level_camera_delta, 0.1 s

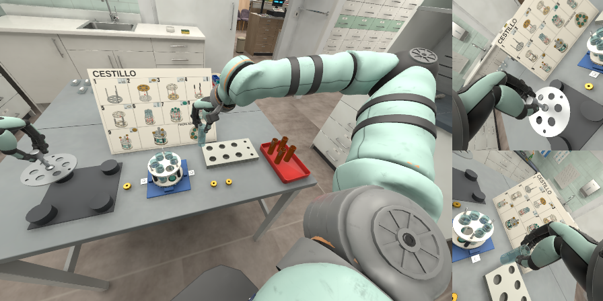R -43 294 378, -6 100 5, -72 -7 69, 19, tips 13 24 104, 20 55 105, 5 56 105. L -396 293 240, 0 100 0, 13 0 -99, 10, tips 13 -26 104, 20 -49 105, 5 -50 105. Base. Camera 495, 7 71 70, 100 -9 0

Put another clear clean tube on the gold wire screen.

R462501466506500507485t501512497i499494498m500494498 L500500500500500500490t502490497i499507498m500504499 B500500500
